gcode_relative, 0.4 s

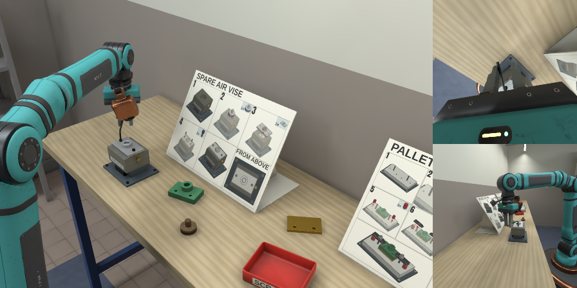R 619 342 1001, -3 0 -100, 78 -63 -2, 25. Camera -74 -764 1678, 61 60 -52, 69 -72 -3

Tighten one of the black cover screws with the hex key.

G91 G1 X6.0 Y-7.7 Z0.0 A0.1 B-0.3 C-3.7 S19.7
